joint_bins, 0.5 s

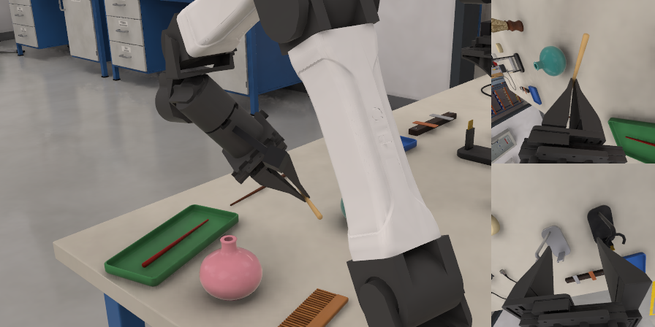R joints 1 27 73 83 91 0, 398 -296 916, -4 -2 -100, -2 100 -2, 75. L joints -1 28 92 71 49 -22, 368 207 868, -12 -66 -74, 24 71 -67, 4. Camera -254 651 1206, 81 -47 -36, -52 -85 -5

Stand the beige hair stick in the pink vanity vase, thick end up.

128 128 128 128 128 128 255 103 118 148 128 107 168 0
